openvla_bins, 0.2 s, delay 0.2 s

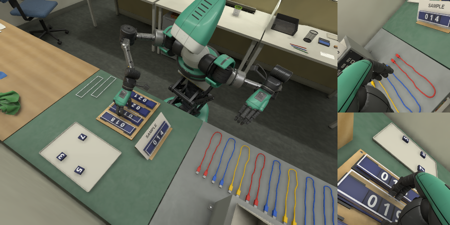R -249 -7 940, -11 62 77, -49 64 -59, 42, tips 15 17 124, 24 74 126, 6 75 125, -10 43 56, -22 42 51. L 360 1 792, -10 58 81, 70 -53 47, 96, tips 15 12 123, 21 -106 124, 4 -106 125, -13 -107 122, -28 -104 102. Base. Camera 821, 9 -59 -81

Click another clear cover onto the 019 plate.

127 130 128 129 128 128 73 128 128 128 128 128 128 128 128 128 128 128 128 128 128 128 128 128 128 128 128 128 255 128 128 128 128 128 128 128 128 128 128 128 128 128 128 128 128 128 128
